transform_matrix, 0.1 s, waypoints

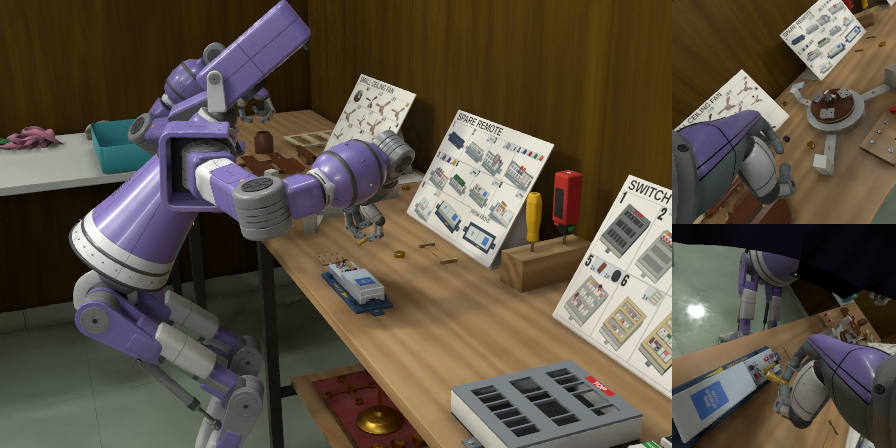R 417 -279 97, 20 0 -98, -63 77 -13, 0, tips 17 35 106, 19 55 107, 6 45 63, -10 43 55. L 199 440 202, 0 0 -100, -100 9 0, 8, tips 18 -30 106, 18 -64 108, 6 -43 74, -10 -41 66. Base. Camera 206 -1832 696, 9 94 -34, 99 -10 -3
right matrix: -0.753 -0.626 0.202 0.417 -0.638 0.770 0.004 -0.279 -0.158 -0.126 -0.979 0.097; gripper: 0.000; thumb: 0.017 0.035 0.106; index: 0.019 0.055 0.107; middle: 0.006 0.045 0.063; ring: -0.010 0.043 0.055
left matrix: -0.086 -0.996 0.002 0.199 -0.996 0.086 -0.004 0.440 0.004 -0.002 -1.000 0.202; gripper: 0.008; thumb: 0.018 -0.030 0.106; index: 0.018 -0.064 0.108; middle: 0.006 -0.043 0.074; ring: -0.010 -0.041 0.066
base: 0.000 0.000 0.000

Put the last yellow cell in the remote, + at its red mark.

right matrix: -0.637 -0.741 0.210 0.413 -0.752 0.658 0.039 -0.272 -0.167 -0.133 -0.977 0.097; thumb: 0.018 0.039 0.105; index: 0.020 0.051 0.105; middle: 0.006 0.044 0.063; ring: -0.010 0.042 0.056
left matrix: -0.086 -0.996 0.002 0.199 -0.996 0.086 -0.005 0.440 0.005 -0.003 -1.000 0.202; gripper: 0.009; index: 0.017 -0.064 0.108; middle: 0.006 -0.043 0.075; ring: -0.010 -0.040 0.065
